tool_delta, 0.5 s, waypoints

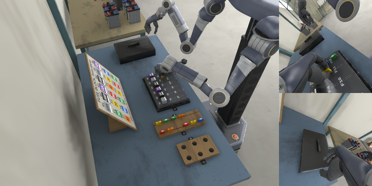R 20 826 1308, 0 100 -1, -96 0 30, 30, tips 15 25 124, 21 69 125, 4 69 125, -12 70 122, -28 72 109. L 78 926 950, -1 100 2, 27 2 -96, 3, tips 15 -38 124, 23 -57 125, 6 -56 125, -10 -43 56, -22 -41 51. Base. Camera 993, -6 75 66, 100 8 0

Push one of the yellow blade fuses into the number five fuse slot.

R500500500500500500501t500500500i500500500m500500500r500500500l500500500 L500501517500500500497t502479491i498510496m499511494r500500500l500500500 B500500500
